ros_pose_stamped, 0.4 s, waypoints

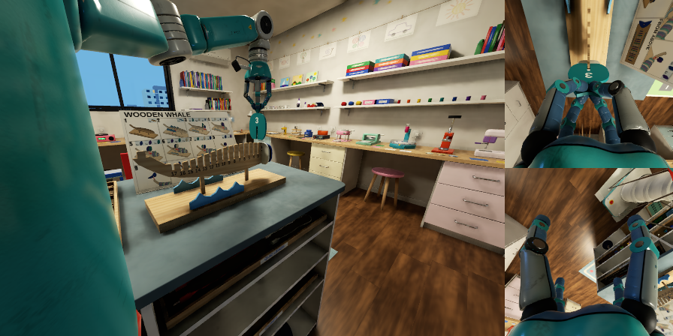R 371 -196 1179, 0 0 -100, 0 100 0, 126, tips 0 -73 123, 72 0 123, 0 72 123, -72 0 123. L 523 535 1119, 1 1 -100, -75 66 0, 6, tips 0 10 122, 11 0 121, 0 -9 122, -9 0 121. Base. Head 52 17. Camera 135 73 1088, 59 75 -30, 78 -62 0
right_pose: {position: {x: 0.3715, y: -0.1959, z: 1.1787}, orientation: {x: 0.000, y: -1.000, z: -0.001, w: 0.002}}
right_gripper: {position: 0.1261}
right_thumb: {thumb_x: 0.0000, thumb_y: -0.0726, thumb_z: 0.1232}
right_index: {index_x: 0.0724, index_y: 0.0000, index_z: 0.1233}
right_middle: {middle_x: 0.0000, middle_y: 0.0724, middle_z: 0.1233}
right_ring: {ring_x: -0.0724, ring_y: 0.0000, ring_z: 0.1233}
left_pose: {position: {x: 0.5231, y: 0.5346, z: 1.1187}, orientation: {x: -0.413, y: 0.911, z: 0.002, w: 0.006}}
left_gripper: {position: 0.0055}
left_thumb: {thumb_x: 0.0000, thumb_y: 0.0099, thumb_z: 0.1221}
left_index: {index_x: 0.0110, index_y: 0.0000, index_z: 0.1208}
left_middle: {middle_x: 0.0000, middle_y: -0.0090, middle_z: 0.1217}
left_ring: {ring_x: -0.0094, ring_y: 0.0000, ring_z: 0.1214}
base: {forward: 0.0000, left: 0.0000, turn_left: 0.000}
head: {pan: 0.901, tilt: 0.302}

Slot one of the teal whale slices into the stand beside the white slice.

right_pose: {position: {x: 0.3716, y: -0.1960, z: 1.1787}, orientation: {x: 0.000, y: -1.000, z: -0.001, w: 0.001}}
left_pose: {position: {x: 0.5232, y: 0.5343, z: 1.0710}, orientation: {x: -0.413, y: 0.911, z: 0.001, w: 0.006}}
left_gripper: {position: 0.0000}
left_thumb: {thumb_x: -0.0020, thumb_y: -0.0052, thumb_z: 0.1120}
left_index: {index_x: -0.0060, index_y: 0.0020, index_z: 0.1098}
left_middle: {middle_x: -0.0050, middle_y: 0.0120, middle_z: 0.1067}
left_ring: {ring_x: 0.0126, ring_y: 0.0020, ring_z: 0.1054}
